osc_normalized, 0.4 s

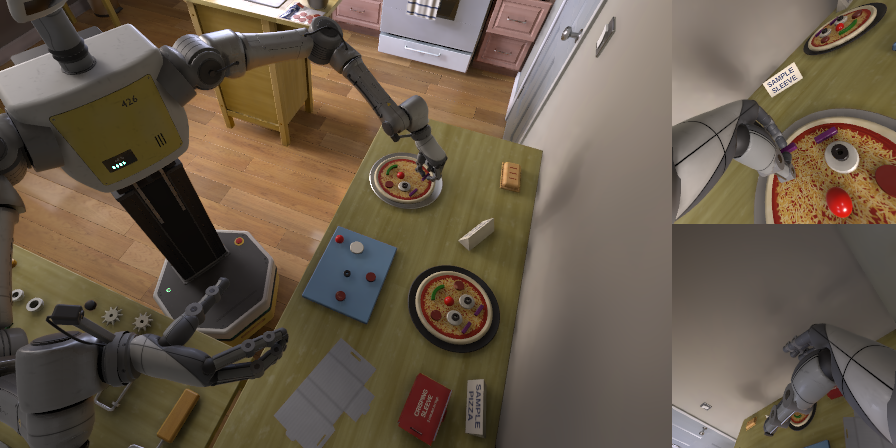R 709 -38 1345, -10 98 -17, 99 10 2, 104, tips 9 -10 133, 25 112 135, 7 113 135, -11 113 131. L 532 702 889, 3 -1 -100, -100 -10 -2, 0, tips 18 -40 122, 19 -63 123, 7 -47 77, -11 -44 68. Camera 917 -65 1831, -40 37 -84, 67 74 0

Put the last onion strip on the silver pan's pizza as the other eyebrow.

[0.002, 0.001, -0.001, 0.000, 0.000, 0.000, -1.00, 0.000, 0.000, 0.000, 0.000, 0.000, 0.000, 0.000, 0.000, 0.000, 0.000, 0.000, 0.000, -0.005, 0.008, -0.116, 0.006, 0.002, -0.007, 1.00, 0.000, 0.000, 0.000, 0.000, 0.000, 0.000, 0.000, 0.000, 0.000, 0.000, 0.000, -0.006]
